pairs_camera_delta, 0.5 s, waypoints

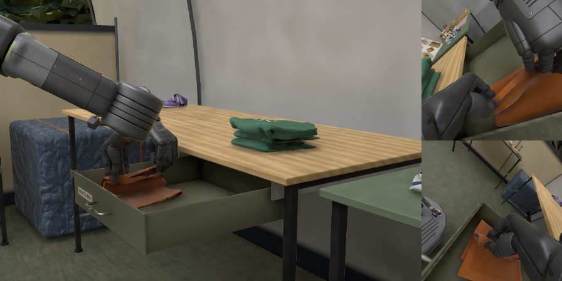R -270 101 1328, 0 99 17, -59 -14 80, 3, tips 16 35 125, 22 53 126, 5 53 126, -11 45 121, -28 49 109. L -155 81 1437, 0 99 17, -67 -13 73, 0, tips 16 -36 124, 21 -51 126, 3 -49 127, -13 -47 121, -27 -49 109. Base. Camera 1062, 0 -98 -18

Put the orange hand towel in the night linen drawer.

R: position x=+14 y=+32 z=-18 rotation rx=+0.7 ry=+0.0 rz=-0.8 grip=-3 thumb thumb_x=+5 thumb_y=+45 thumb_z=-26 index index_x=-4 index_y=-27 index_z=-14 middle middle_x=+0 middle_y=-13 middle_z=-7 ring ring_x=+0 ring_y=-3 ring_z=-1 little little_x=+0 little_y=+0 little_z=+0 | L: position x=+15 y=+27 z=-17 rotation rx=+0.8 ry=+0.2 rz=-0.7 thumb thumb_x=+6 thumb_y=-42 thumb_z=-24 index index_x=-3 index_y=+26 index_z=-14 middle middle_x=+3 middle_y=+15 middle_z=-9 ring ring_x=+0 ring_y=+0 ring_z=+0 little little_x=+0 little_y=+0 little_z=+0 | base forward=+0 left=+0 turn_left=+0.0
